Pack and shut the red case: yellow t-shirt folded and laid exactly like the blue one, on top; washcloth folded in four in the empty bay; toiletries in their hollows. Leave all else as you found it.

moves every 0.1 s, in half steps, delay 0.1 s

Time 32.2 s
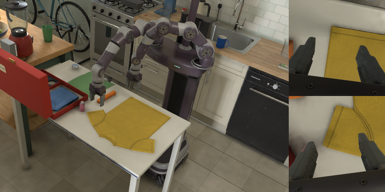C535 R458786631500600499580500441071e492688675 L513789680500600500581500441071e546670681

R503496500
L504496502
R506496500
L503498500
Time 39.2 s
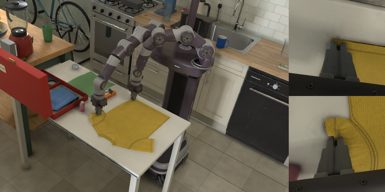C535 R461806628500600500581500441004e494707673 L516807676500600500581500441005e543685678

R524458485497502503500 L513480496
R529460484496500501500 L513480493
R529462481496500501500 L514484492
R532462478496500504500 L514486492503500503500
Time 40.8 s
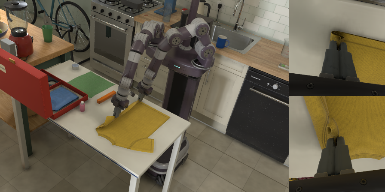C535 R490790605483598490580508441004e517689662 L527800668482598513579522442004e564680668

R529522481497500506500 L510504493506500506500e517508489
R517514489 Le506504492
R507504496499500501500 L503500500
hold
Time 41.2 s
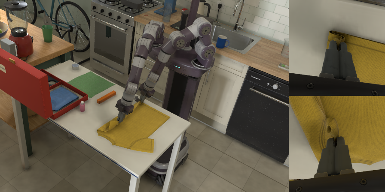C535 R496794601479597489580510441004e521695661 L530801667478596516578527443004e569682666

hold
hold
hold
L503500503
R500500503
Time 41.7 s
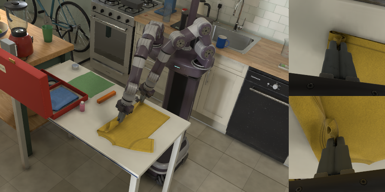C535 R496794601479597488580510441004e521695661 L529801667478596516578527443004e569682666

hold
hold
hold
hold
R507506499500500503500 L503502500500500503500
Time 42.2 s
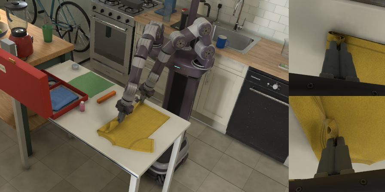C535 R496794601479597488580510441004e521695661 L530801667478596516578527443004e569682666

R511514497 L504504499501500504500
R516520496500500503500 L507506496503500506500
R516522493500498503500 L507506496503500506500e506508489
R517524492501498504500 L507508496504500504500
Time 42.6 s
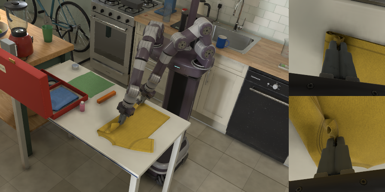C535 R498798600478597488580511441004e523698660 L531803666476595518577530443004e572684666

R516522493498500504500 L507508496504500504500
R514520495498500504500 L507508496503500506500
R513518496 L506504497
R509510497 L504502499
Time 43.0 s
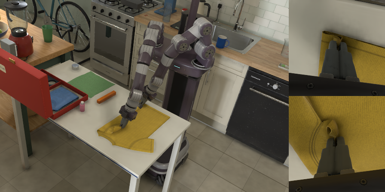C535 R501803598475596489580514441004e526705660 L532805665472594520576534444004e573686664

hold
hold
hold
hold
R511498495499500501522 L510498496501500501522
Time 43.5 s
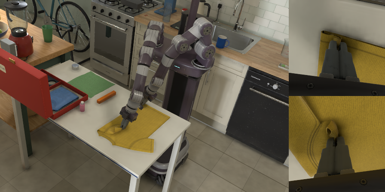C535 R501804598475596488580514441004e526707659 L532805665472594520576534444004e574687664

R522496488497500503527 L520498489503500500527
R529494481494498503500 L527496482501500499500e505492482
R532494478493498501500e509504497 L530494479499500499503e499486479
R530492479492498500500 L532494478496500496500
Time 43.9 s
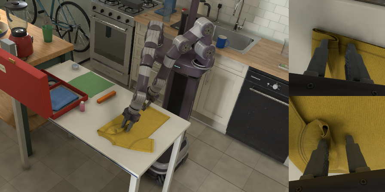C535 R506803594474595486580513442031e529708659 L536804662472594521576535445034e576686662

R527490485492498500506 L530492479494500494503
R520482492493500498500 L527486482494500494500
R511480503494500497504 L526482484496500493504
R506472506494500494500 L526478486495500491500
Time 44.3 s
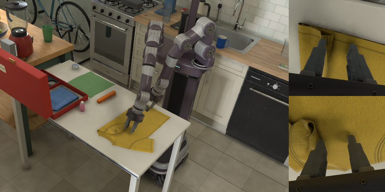C535 R511801591474595481580510441041e532706658 L542802658476595518577530443041e577682659

R503468509497500494503 L523472486493500490503
R503464511499500493500 L522468488493500490500
R504460513499500493503 L520464489492500488503
R502456514497500494500 L519462493492500488500
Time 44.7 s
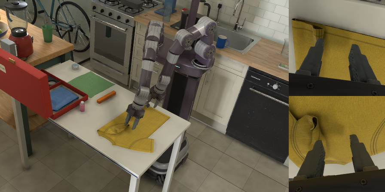C535 R512794593479595478581505441047e531697659 L547796654482597514578523442047e576674657

R501454516500500494500 L514462495492500488503
R501456516500500494500 L511462497493500490500
R500460514500502494500 L510466499493500490500
R500476511e496482504 L506478500e473472492
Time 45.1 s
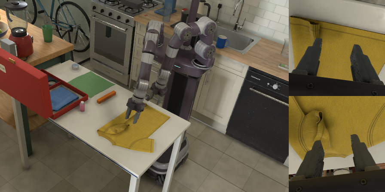C535 R512785596482596477581501441047e530685660 L550788653489599508580513441050e572664657

R500492506501500499503e500500506 Le485490493
Re497508503
hold
hold
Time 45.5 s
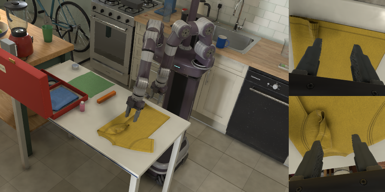C535 R512784596483596478581500441050e529683661 L550786652491599507580511441050e569661656

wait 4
L500498503
hold
hold
hold
R487490527503500497500 L514492489499500496500
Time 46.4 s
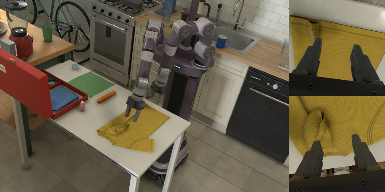C535 R512784596483596478581500441050e529683661 L550786653491599507580511441050e569661656

R472484552506500494503 L530484477499500493497
R464482567507500493500 L533480468497500491500
R466482571510500493506 L531480465495500491500
R469482574510500493500 L525482462495500491500
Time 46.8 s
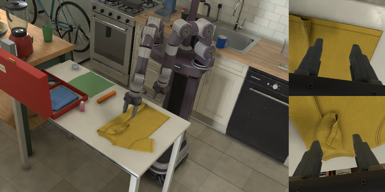C535 R507781605486597481581500441053e525676664 L555784648495600506580508441047e569657652

R473484576510500493500 L519482459496500493495
R479488567509500495500 L512486466497500494500
R486492555507500496500 L505492473499500496500
R490494551506502497500 L503494477497500497500
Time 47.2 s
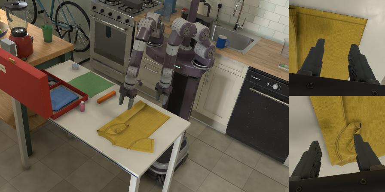C535 R501778619491599487581499441056e520668670 L558780640500600504580502441042e566653644

R493494556507500496505 L496494473497500497496
R496494571509500495500 L485494467e500502489
R498498585509500495503 L470496457497500497495
R506500599509500495500 L456494442496500498500
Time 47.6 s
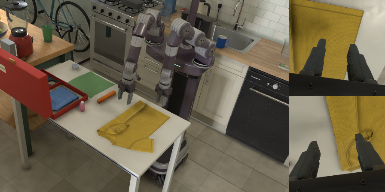C535 R499777631494599491581500441061e517663674 L557779634501600504580501441038e565652639

R512496602509500495503 L438490432494500503494
R520502605509500495500 L427498429494500503500
R525502601509500495500 L418498426494500503495
R526502591507500496500 L414498427494500506500
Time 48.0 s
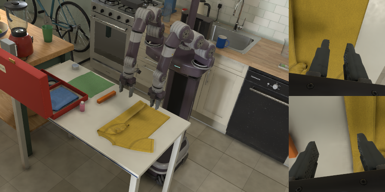C535 R501778653498600496581500441067e515657681 L545779621501600501580500441027e564656637

R528502573 L417498436493500507494
R530504554 L419500447491500508500
R529504539501500499503 L419506458490500507493
R528506529 L413514467488500508500
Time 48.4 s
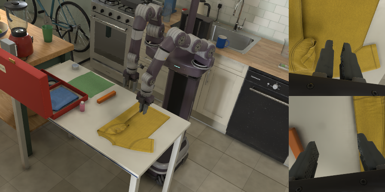C535 R507779668500600499581500441067e515654685 L527779607498600497581500441016e560665635

R525506520 L409524477487500510500
R526508519 L407530484488500511500
R525508515 L413534489488500511491
R528508512 L421536492488500511500
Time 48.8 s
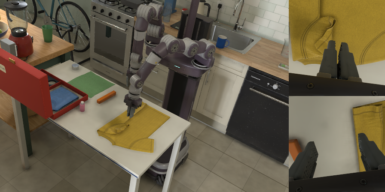C535 R512781673500600500581500441070e517654685 L508784601493599489581499441009e553678636

R530506508 L431540497490502510500
R534506501 L442540497491502508500
R544506491 L452544499491502508500
R556506480 L462550501493500507500
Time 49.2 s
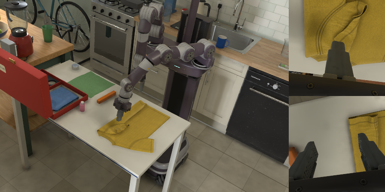C535 R519783675500600500581500441070e522656684 L494793599488598482581499441000e548695639

R550504480 L474542502
R527500488 L489520503
hold
R501496499500500500500
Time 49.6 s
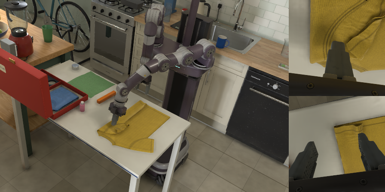C535 R528784671500600500581500441070e529657681 L488801599486597480581499441000e548709641

L500498503499500501500
hold
hold
R503500497 L504510502
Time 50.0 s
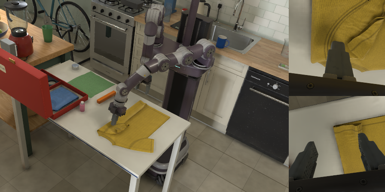C535 R528784671500600500581500441070e529657680 L488801599485597479581499441000e548709641

R506500497 L507522499
R509500495 L513520496
R512500492 L514508492500500503500
R516502490 L522502488
